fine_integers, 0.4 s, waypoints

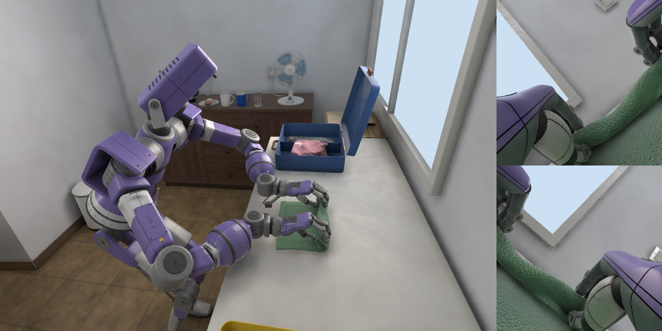R 657 -95 31, 76 1 -65, 64 15 75, 13, tips 15 33 124, 21 60 125, 4 62 125, -12 56 122. L 655 73 30, 76 2 -65, -65 13 -75, 10, tips 15 -34 124, 21 -59 125, 4 -59 125, -13 -54 122. Base. Camera 631 -801 690, -24 84 -49, 97 23 -7
65726,-9525,3061,15574,18165,7262,1255,1536,3349,12374,2053,6026,12546,388,6182,12472,-1224,5617,12192,65458,7271,2962,-15810,17935,-7064,1041,1548,-3354,12440,2070,-5874,12522,428,-5916,12543,-1281,-5356,12152,0,0,0

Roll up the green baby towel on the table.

65365,-9567,5101,15324,17987,7525,1243,1532,3357,12370,2055,6013,12545,387,6170,12468,-1225,5609,12192,65068,7357,5038,-15644,17636,-7424,997,1542,-3327,12388,2071,-5847,12516,427,-5988,12497,-1281,-5391,12149,-6,-1,0
